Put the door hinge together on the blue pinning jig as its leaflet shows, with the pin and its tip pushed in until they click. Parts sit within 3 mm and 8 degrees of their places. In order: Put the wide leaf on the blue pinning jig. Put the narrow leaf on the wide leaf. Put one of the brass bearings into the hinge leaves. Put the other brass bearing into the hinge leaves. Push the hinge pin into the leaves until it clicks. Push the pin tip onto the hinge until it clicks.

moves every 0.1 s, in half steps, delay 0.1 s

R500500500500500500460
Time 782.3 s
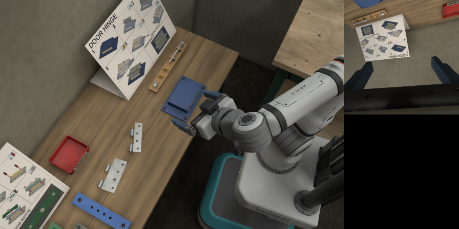C564 R515701356448562559428505431110e625661371

R496506499496504501460
R492514500489510501460
R483528501479522502460
R473542500465536504460
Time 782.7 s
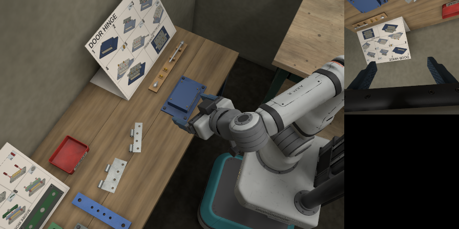C564 R513704356452566558422499437086e622660368

R465554499457548503460
R463560499453554504460
R463562497455558505460
R463558497457560503463
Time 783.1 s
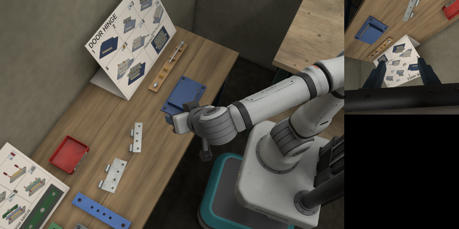C564 R506716356470583548405481474050e610659360

R463556497460560502500
R463556497461562503500
R466554496464564501500
R464552495466564500500
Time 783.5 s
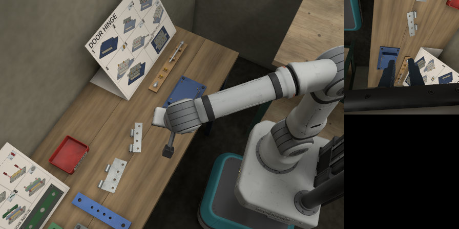C564 R498728355487594532405479525022e595659357

R464552495469564499500
R466552496470566497500
R466550496472568496500
R464548495474568496500
